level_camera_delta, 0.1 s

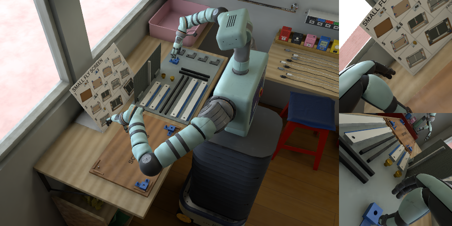R 44 1301 1644, -9 99 5, -50 0 -87, 46, tips 13 10 105, 18 68 105, 3 69 105. L -256 1254 1015, -9 99 5, 91 10 -41, 81, tips 13 10 103, 18 -89 104, 3 -90 105. Base. Camera 1384, 0 75 66, 100 0 0

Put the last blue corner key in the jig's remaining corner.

R500503503500500500499t499500500i500500500m500500500 L500500504500500500500 B500500500
